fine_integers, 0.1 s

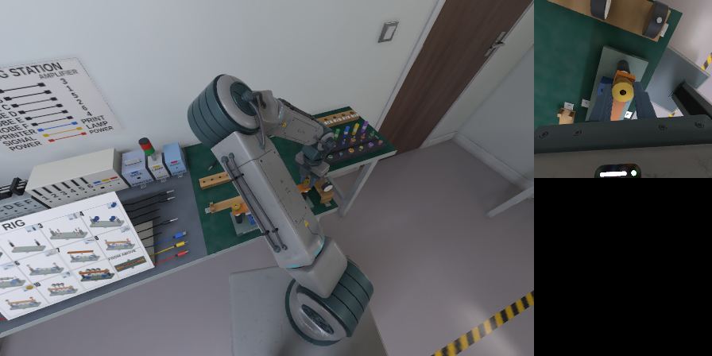R 455 -83 139, 0 0 -100, -80 -60 0, 27. Base. Head -9 52. Camera -2 139 773, 61 -9 -78, -15 -99 0
45465,-8300,13939,-28073,14088,5,2723,0,0,0,-1487,8999

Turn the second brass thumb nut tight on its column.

45457,-8311,13932,-28127,13981,7,3923,2,8,-2,-1463,8999
